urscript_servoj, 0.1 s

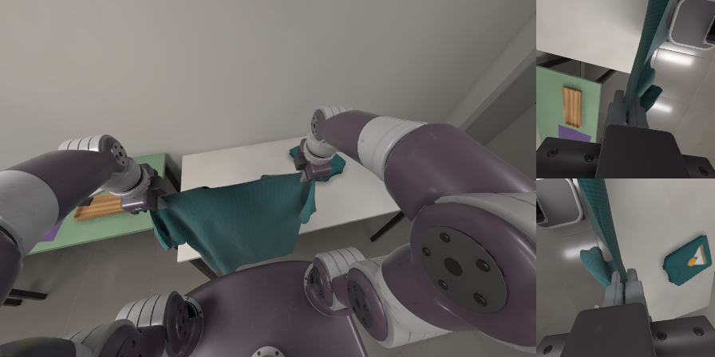R joints 3 -19 8 125 1 51 -93, 326 -200 1430, 24 0 -97, 97 -1 24, 6. L joints 1 -17 4 127 1 52 -92, 328 192 1431, 23 0 -97, -97 1 -23, 7. Torso joints 993. Base. Camera 14 -17 1862, 60 -14 -79, -23 -97 0
servoj([0.0556, -0.3314, 0.1468, 2.1894, 0.0180, 0.8988, -1.6261]) # right
rq_move(238) # right
servoj([0.0200, -0.2882, 0.0782, 2.2177, 0.0098, 0.8996, -1.6037]) # left
rq_move(237) # left
set_torso([0.993])
set_base([0.000, 0.000, 0.0000])

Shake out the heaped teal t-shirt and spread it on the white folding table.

servoj([0.0558, -0.3300, 0.1462, 2.1875, 0.0175, 0.9009, -1.6261]) # right
rq_move(242) # right
servoj([0.0208, -0.2870, 0.0775, 2.2159, 0.0098, 0.9016, -1.6040]) # left
rq_move(243) # left
set_base([0.000, 0.000, -0.0001])
